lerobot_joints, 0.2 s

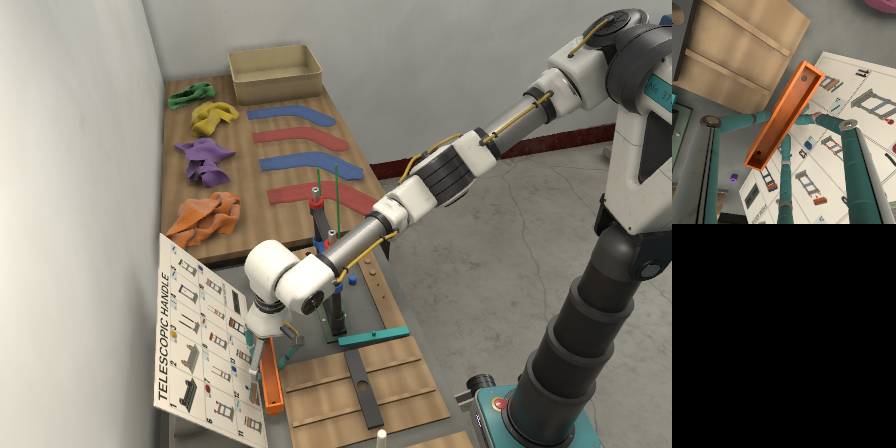R joints 55 -7 -56 41 35 -76 31, 718 33 87, 16 3 -99, 98 15 16, 35, tips 0 -29 199, 16 14 198, -17 14 197. Torso joints 483. Base. Camera 610 594 951, -6 -76 -65, -100 10 -2
{"j1.pos": 54.9, "j2.pos": -7.0, "j3.pos": -55.6, "j4.pos": 40.8, "j5.pos": 34.6, "j6.pos": -76.5, "j7.pos": 31.1, "grip.pos": 20, "thumb_x.pos": 0.0, "thumb_y.pos": -28.6, "thumb_z.pos": 199.1, "index_x.pos": 16.3, "index_y.pos": 13.7, "index_z.pos": 197.6, "middle_x.pos": -16.8, "middle_y.pos": 13.8, "middle_z.pos": 197.4, "t1.pos": 482.8, "forward.pos": 0.0, "left.pos": 0.0, "turn_left.pos": 0.0}

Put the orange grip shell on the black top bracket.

{"j1.pos": 54.0, "j2.pos": -8.2, "j3.pos": -52.0, "j4.pos": 39.9, "j5.pos": 31.1, "j6.pos": -77.0, "j7.pos": 29.8, "grip.pos": 12, "thumb_x.pos": 0.0, "thumb_y.pos": -14.9, "thumb_z.pos": 196.0, "index_x.pos": 8.9, "index_y.pos": 4.7, "index_z.pos": 194.8, "middle_x.pos": -10.3, "middle_y.pos": 5.6, "middle_z.pos": 195.2, "t1.pos": 506.4, "forward.pos": -0.1, "left.pos": -0.2, "turn_left.pos": 0.0}
